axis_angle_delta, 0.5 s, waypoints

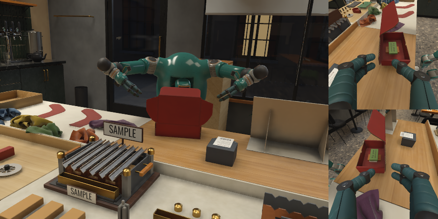R 648 -226 234, 5 81 -59, 100 0 8, 36, tips 0 -27 145, 12 26 146, -12 26 146. L 655 206 236, 2 -81 -59, -100 3 -9, 36, tips 0 27 145, 12 -26 147, -12 -26 146. Base. Camera 2037 7 530, -96 -6 -26, -8 100 4

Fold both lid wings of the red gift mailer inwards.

right position: 0.7 1.8 -1.9; rotation: -0.63 0.76 -0.16 6.2; gripper: 3.6; thumb: 0.0 0.0 0.0; index: 0.0 0.0 0.0; middle: 0.0 0.0 0.0
left position: 0.7 -1.8 -2.0; rotation: 0.67 0.70 0.23 6.5; gripper: 3.7; thumb: 0.0 0.0 0.0; index: 0.0 0.0 0.0; middle: 0.0 0.0 0.0
base: 0.0 0.0 0.0
